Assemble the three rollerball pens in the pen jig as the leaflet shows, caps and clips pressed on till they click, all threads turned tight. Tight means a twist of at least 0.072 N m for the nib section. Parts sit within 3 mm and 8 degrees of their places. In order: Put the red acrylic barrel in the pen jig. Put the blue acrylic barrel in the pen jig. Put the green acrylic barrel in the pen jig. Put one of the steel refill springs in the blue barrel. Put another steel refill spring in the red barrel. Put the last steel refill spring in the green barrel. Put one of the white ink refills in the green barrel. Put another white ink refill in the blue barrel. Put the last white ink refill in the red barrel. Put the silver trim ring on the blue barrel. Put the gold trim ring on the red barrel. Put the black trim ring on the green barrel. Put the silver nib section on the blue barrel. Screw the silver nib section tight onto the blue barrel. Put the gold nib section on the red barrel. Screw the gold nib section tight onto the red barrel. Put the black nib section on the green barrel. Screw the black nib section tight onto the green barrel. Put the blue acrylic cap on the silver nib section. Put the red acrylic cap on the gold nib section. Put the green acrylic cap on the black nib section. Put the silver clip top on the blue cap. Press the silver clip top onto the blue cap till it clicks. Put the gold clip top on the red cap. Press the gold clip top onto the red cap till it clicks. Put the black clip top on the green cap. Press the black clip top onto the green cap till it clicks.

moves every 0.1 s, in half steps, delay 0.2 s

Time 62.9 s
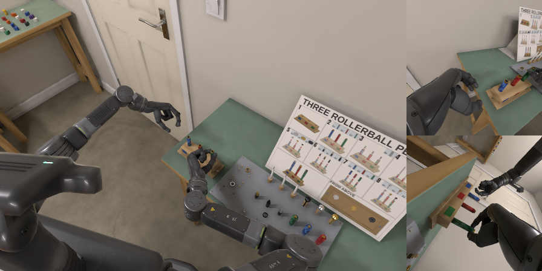C552 R493694384566514574426500567003t516533625i516559626m507544566r490541559l479541553e546681293 L456701423543575449423500436030t515475624i523431625m506431625r490460566l479461560e373666369

R499508498
hold
hold
hold
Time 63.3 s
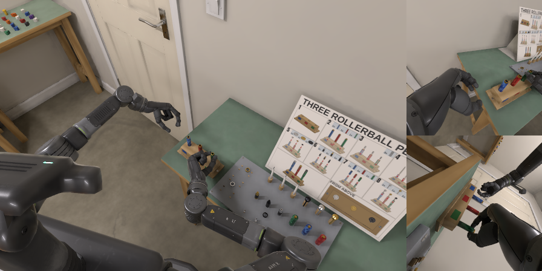C552 R493698384566514573426500567003t516533625i516559626m507544566r490541559l479541553e546683292 L456701423543575449423500436030t515475624i523431625m506431625r490460566l479461560e373666369

R499498498500504500500t500503499i500497499
R499498498500506500500t501500500i500499500
R499498498500508500500t500499500i500501500
R499498498500506500500t500498500i500502500
R490494490500502500500t500498500i500502500
